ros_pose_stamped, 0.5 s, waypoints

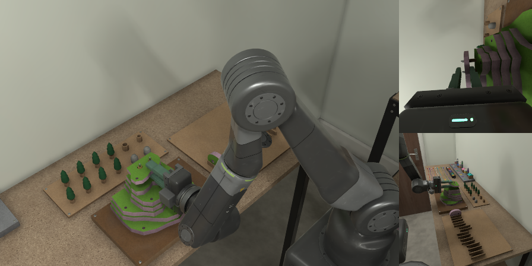R 493 255 133, 100 1 -6, -6 0 -100, 20. Base. Camera -143 697 972, 53 -50 -68, -69 -72 -1
pose: {position: {x: 0.4931, y: 0.2553, z: 0.1331}, orientation: {x: -0.518, y: 0.513, z: -0.482, w: 0.486}}
gripper: {position: 0.0202}
base: {forward: 0.0000, left: 0.0000, turn_left: 0.000}

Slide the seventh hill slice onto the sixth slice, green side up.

pose: {position: {x: 0.4896, y: 0.2548, z: 0.1303}, orientation: {x: -0.518, y: 0.513, z: -0.482, w: 0.486}}
gripper: {position: 0.0200}
